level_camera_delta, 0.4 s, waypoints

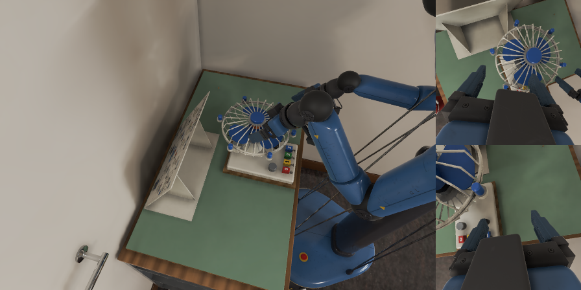R 310 799 734, -62 76 17, 27 0 96, 94. L 143 645 505, -38 85 37, 70 0 71, 94. Base. Camera 1806, 0 82 57, 100 0 0

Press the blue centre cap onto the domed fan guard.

R500500501500500500500 L500500497500500500500 B500500500
